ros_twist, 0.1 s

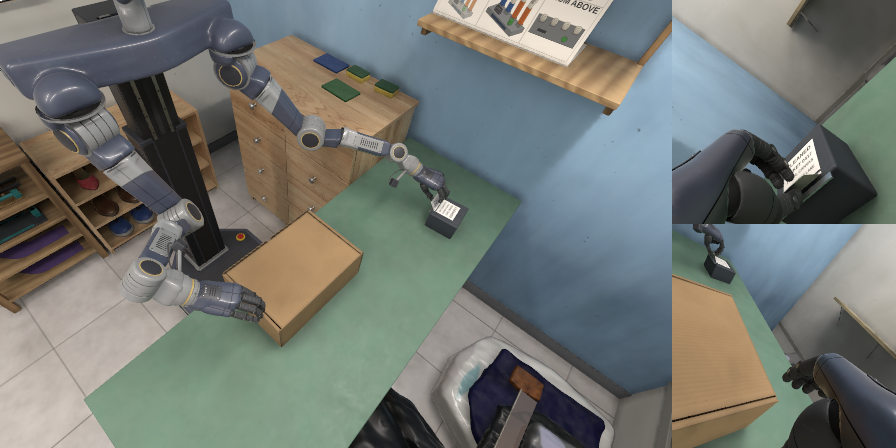R 546 -200 972, 17 17 -97, 70 67 24, 91, tips 15 -6 125, 21 100 126, 4 100 126, -12 101 122, -28 99 105. L 684 583 862, 36 30 -88, -91 -10 -41, 11, tips 21 -39 124, 21 -65 125, 4 -65 126, -10 -40 66, -21 -39 60. Base. Camera 893 -340 1769, -35 50 -79, 75 66 8

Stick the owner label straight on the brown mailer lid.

right_twist: {linear: {x: 0.000, y: 0.000, z: 0.000}, angular: {x: 0.00, y: 0.00, z: 0.00}}
right_gripper: {position: 0.091}
right_thumb: {thumb_x: 0.000, thumb_y: 0.000, thumb_z: 0.000}
right_index: {index_x: 0.000, index_y: 0.000, index_z: 0.000}
right_middle: {middle_x: 0.000, middle_y: 0.000, middle_z: 0.000}
right_ring: {ring_x: 0.000, ring_y: 0.000, ring_z: 0.000}
right_little: {little_x: 0.000, little_y: 0.000, little_z: 0.000}
left_twist: {linear: {x: 0.000, y: 0.000, z: 0.000}, angular: {x: 0.00, y: 0.00, z: 0.00}}
left_gripper: {position: 0.011}
left_thumb: {thumb_x: 0.000, thumb_y: 0.000, thumb_z: 0.000}
left_index: {index_x: 0.000, index_y: 0.000, index_z: 0.000}
left_middle: {middle_x: 0.000, middle_y: 0.000, middle_z: 0.000}
left_ring: {ring_x: 0.000, ring_y: 0.000, ring_z: 0.000}
left_little: {little_x: 0.000, little_y: 0.000, little_z: 0.000}
cmd_vel: {linear: {x: 0.000, y: 0.000}, angular: {z: 0.00}}
